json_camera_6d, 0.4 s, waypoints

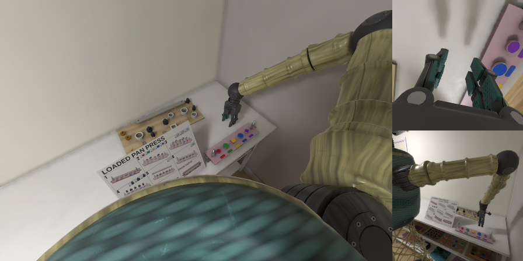R 203 -63 1004, 0 58 82, 61 64 -46, 47. Base. Head -20 54. Camera 852, 0 -58 -81
{"arm": {"position": [0.203, -0.063, 1.004], "rotation": [0.791, -0.501, 0.352, 0.612, 0.643, -0.459], "gripper": 0.047}, "base": [0.000, 0.000, 0.000], "head": [-0.351, 0.948]}

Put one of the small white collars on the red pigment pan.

{"arm": {"position": [0.051, -0.121, 1.028], "rotation": [0.777, -0.515, 0.363, 0.630, 0.634, -0.449], "gripper": 0.047}, "base": [0.000, 0.000, 0.000], "head": [-0.353, 0.947]}
